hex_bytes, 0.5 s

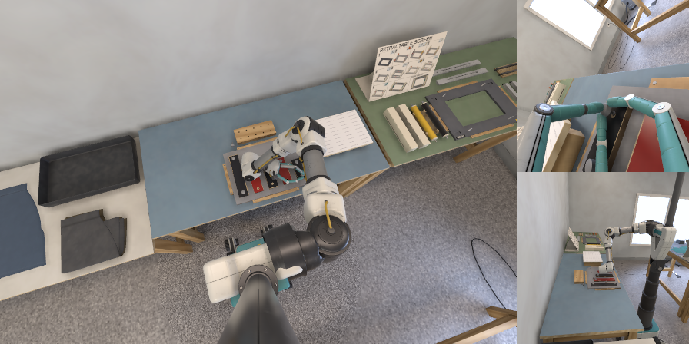R 228 1098 410, 94 33 -10, -33 94 0, 9, tips 0 -5 196, 14 6 199, -12 5 198. Base. Camera 1140, 0 93 36, 100 0 0

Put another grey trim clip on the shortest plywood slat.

8097E57FE800800800EC580079D81793685C8696CE84F869800800800
